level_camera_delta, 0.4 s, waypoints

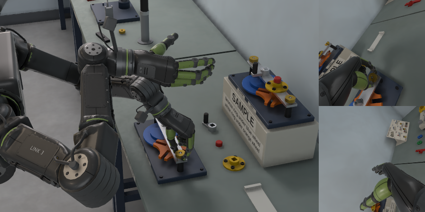R 66 544 1071, 75 -4 66, 65 21 -73, 96, tips 15 -12 123, 21 106 124, 4 106 125, -13 107 122, -28 104 102. L 48 946 1208, 0 100 0, -97 0 25, 4, tips 0 -33 125, 28 -61 125, 6 -44 70, -10 -42 62, -22 -41 56. Base. Camera 1027, -1 54 84, 100 1 0

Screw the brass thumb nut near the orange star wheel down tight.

R501500500500500500500 L501501500500500500505t498504500i501494500m500500500r500500499l500500500 B500500500
